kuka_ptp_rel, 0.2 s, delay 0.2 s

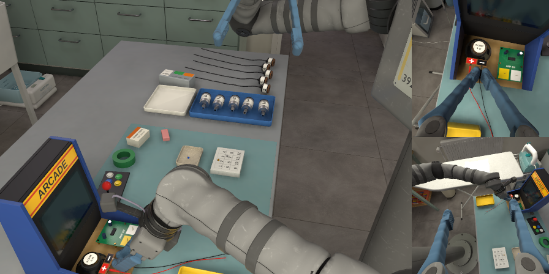R joints 65 42 -24 135 -122 108 -18, 414 -83 1221, 35 70 -62, 90 -42 3, 124. L joints 65 22 -76 80 -151 74 13, 698 44 853, 48 -22 -85, -42 -91 0, 3. Camera 636 510 1478, -17 -79 -59, -98 21 0

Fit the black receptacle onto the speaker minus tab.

R: PTP_REL {A1 -0.06, A2 0.04, A3 0.01, A4 -0.06, A5 0.02, A6 -0.03, A7 -0.07}
L: PTP_REL {A1 0.12, A2 -0.60, A3 0.04, A4 -1.05, A5 0.26, A6 -0.27, A7 -0.37}
L: GRIP(0.0)
